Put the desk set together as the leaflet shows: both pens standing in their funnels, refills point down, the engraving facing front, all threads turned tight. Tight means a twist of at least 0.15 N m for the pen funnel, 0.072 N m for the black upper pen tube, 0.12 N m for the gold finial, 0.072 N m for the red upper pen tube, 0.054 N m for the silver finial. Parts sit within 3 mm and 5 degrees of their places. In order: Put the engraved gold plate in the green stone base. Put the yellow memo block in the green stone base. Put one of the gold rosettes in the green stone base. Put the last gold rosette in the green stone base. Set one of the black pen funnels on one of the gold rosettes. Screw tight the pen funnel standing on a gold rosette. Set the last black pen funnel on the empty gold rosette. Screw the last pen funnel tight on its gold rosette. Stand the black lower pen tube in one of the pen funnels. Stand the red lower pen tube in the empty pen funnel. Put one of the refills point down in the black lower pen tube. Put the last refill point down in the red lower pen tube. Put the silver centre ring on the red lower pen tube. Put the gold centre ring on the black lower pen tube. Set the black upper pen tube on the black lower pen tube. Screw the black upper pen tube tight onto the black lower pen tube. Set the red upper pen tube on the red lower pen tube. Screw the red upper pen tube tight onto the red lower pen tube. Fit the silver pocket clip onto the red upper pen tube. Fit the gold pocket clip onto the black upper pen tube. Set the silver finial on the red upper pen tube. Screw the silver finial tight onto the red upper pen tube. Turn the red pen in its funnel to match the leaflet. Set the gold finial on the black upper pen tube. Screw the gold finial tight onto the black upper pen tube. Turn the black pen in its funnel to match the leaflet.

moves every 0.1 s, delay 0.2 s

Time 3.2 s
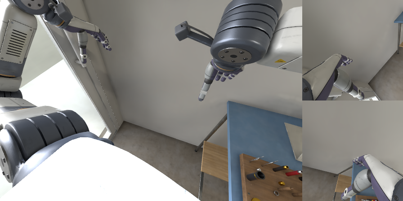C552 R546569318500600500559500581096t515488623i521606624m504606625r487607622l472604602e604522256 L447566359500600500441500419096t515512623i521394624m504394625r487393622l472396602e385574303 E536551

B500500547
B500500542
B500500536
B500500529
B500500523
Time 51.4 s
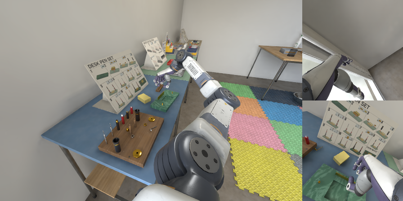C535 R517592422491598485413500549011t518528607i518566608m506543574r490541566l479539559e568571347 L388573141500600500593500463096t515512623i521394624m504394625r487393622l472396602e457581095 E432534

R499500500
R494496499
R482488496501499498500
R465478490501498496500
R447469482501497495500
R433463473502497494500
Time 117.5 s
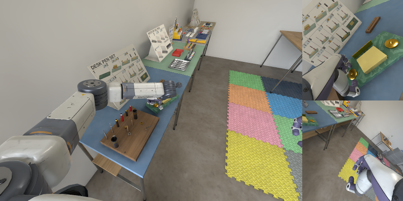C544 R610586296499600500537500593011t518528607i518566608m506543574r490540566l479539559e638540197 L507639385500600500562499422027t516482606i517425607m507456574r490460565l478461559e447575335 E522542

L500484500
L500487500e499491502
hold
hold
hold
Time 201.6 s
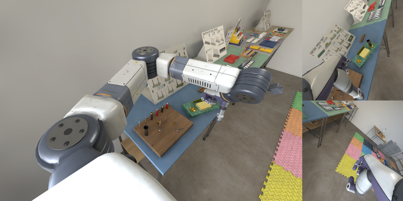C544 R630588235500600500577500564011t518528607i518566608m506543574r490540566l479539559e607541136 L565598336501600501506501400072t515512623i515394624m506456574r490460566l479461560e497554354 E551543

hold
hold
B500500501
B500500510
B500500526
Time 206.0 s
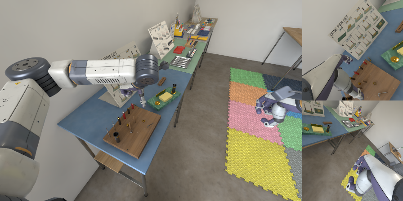C545 R596587314499600500520500598011t518528607i518566608m506543574r490540566l479539559e641540223 L482598351500600500568500427096t515512623i524394624m506395625r490460566l479461560e418552323 E512544

hold
L499501499t500497501i500502501m500502500
L495504493500499500500t500483501i500517501m500513500e495497498
L490508485500497500500e491493496
L486512478500496500500t500487500i500513500m500512500e489490495
L483515473500496500500t500489500i500511500m500512500e488488494
L480518469500495500500t500486500i500513500m500512500e488484493
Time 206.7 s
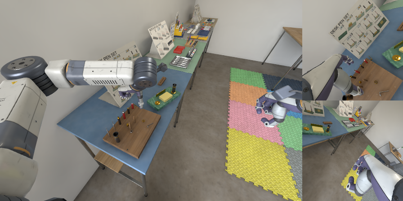C545 R596586314499600500520500598011t518528607i518566608m506543574r490540566l479539559e641540223 L479600347500600500570500429075t515497624i524410625m506405625r490460566l479461560e414549321 E512544

L477520466500494500500t500486500i500513500m500512500e489482492
L477519467500494500500t500489500i500510500m500512500e490481492
L479518468499494500500t500498500i500505500m500510500e493485494
L482516472499495500500t500498500i500503500m500505500e496488495
L485513477499496500500m500501500e496496497
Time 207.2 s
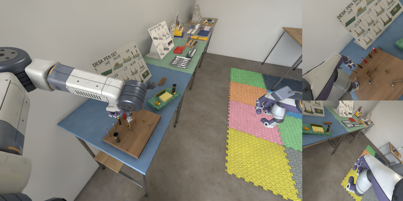C545 R596587314499600500520500598011t518528607i518566608m506543574r490540566l479539559e641540223 L468611330500600501577500436042t515481624i524426625m506423625r490460566l479461560e408541318 E512544

L489510483499497501500t501487498i500507499m500505499r500500498l500500498
L493506489500498501500t501495499i500503499m500503499r500499500l500500499
L496504495t501485497i499508499m500509498r500499498l500500498
Lt500506501i500496501m500498501r500500501l500500501
L500500500
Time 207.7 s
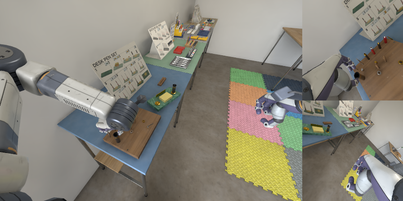C545 R596587314499600500520500598011t518528607i518566608m506543574r490540566l479539559e641540223 L462616320500600500580500440028t515473623i524431625m506429624r490460565l479461559e407541317 E512544

hold
hold
hold
L500505501
L499511502
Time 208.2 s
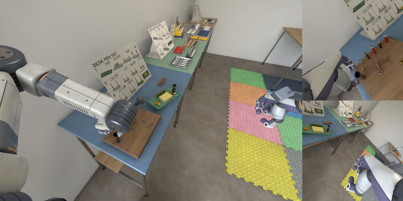C545 R596587314499600500520500598011t518528607i518566608m506543574r490540566l479539559e641540223 L462617319500600500580500441036t515479624i524428626m506428625r490460566l478461560e407542317 E512544

L499515501
L500515500
L500515500
L500515500
L500514500
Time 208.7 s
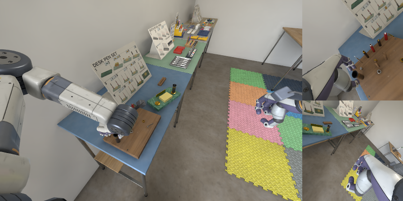C545 R596587314499600500520500598011t518528607i518566608m506543574r490540566l479539559e641540223 L462623320500600500580500441036t515479624i524428626m506428625r490460566l478461560e408546318 E512544

L500510500500500499500
L500505500
hold
hold
Lt500493500i500507500m500506500
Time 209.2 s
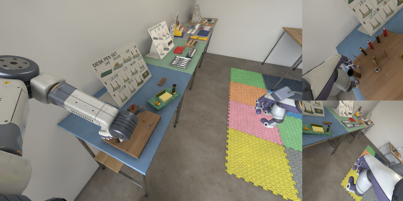C545 R596587314499600500520500598011t518528607i518566608m506543574r490540566l479539559e641540223 L462628320501600500580500441036t515479624i524428626m506428625r490460566l478461560e408549318 E512544

Lt500487500i500513500m500512500
Li500513500m500512500
Lt500499499i500502499m500501499
Lt500493498i499503499m500503498r500500499l501500499
Lt501485495i499505498m500506497r500500497l501500497
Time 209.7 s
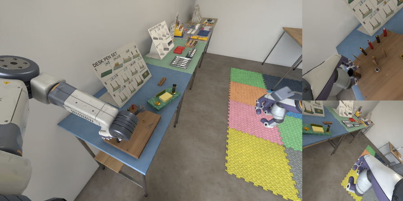C545 R596587314499600500520500598011t518528607i518566608m506543574r490540566l479539559e641540223 L462628320501600500580500441017t515470625i524439626m506437626r490460566l478461560e408549319 E512544

Lt502481494i499509497m499509496
Li499509497r500500497
Li499510497m499510496r500500497l501500497
Li498509497
Lr500500497
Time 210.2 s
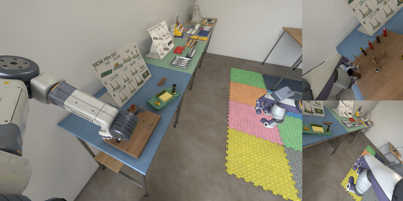C545 R596587314499600500520500598011t518528607i518566608m506543574r490540566l479539559e641540223 L462628320501600500580500441014t515467623i524439625m506437624r490460562l479461557e408549318 E512544

L500498500t501483494r500500497l500500498
L500488500e500490498
L501476501
L506466507r499499498l500499499
L512463516
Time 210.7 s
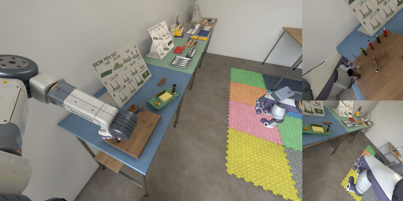C545 R596587314499600500520500598011t518528607i518566608m506543574r490540566l479539559e641540223 L462624320501600500580500441014t515467624i523440625m506438625r491460558l479461553e408545318 E512544

L521472528499498500500e518474503
L529483537499497500500r500499499l500499499e531475508
L534492542500497500500e535486511
L534499543500497500500e535498512
L533501544501497500500r500498499l500499499
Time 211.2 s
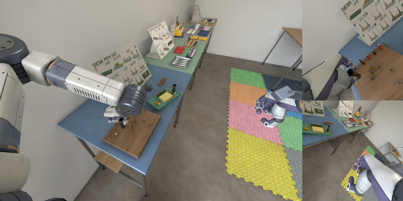C545 R596587315500600500520500598011t518528607i518566608m506543574r490540566l479539559e641540223 L470611331501600500582499443014t515467624i523440625m506438625r490459557l478460552e414535319 E512544

L533502544501497500500
L533502543501497500500
L534503543500497499500e540509508
L534502544501497499500e543509506
L533503544501497500500e545512504
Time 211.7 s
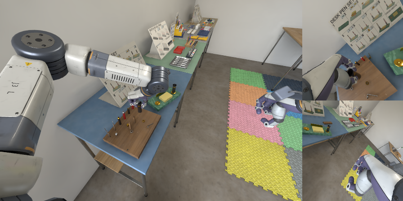C545 R596587314500600500520500598011t518528607i518566608m506543574r490540566l479539559e641540223 L490611357500600499586500448014t515467624i523440625m506438625r490457556l478458551e438537326 E512544

L533504543501496500500e546515501
L532507541501496499500
L526513534501497499500
L518518524
L510520514501499500500
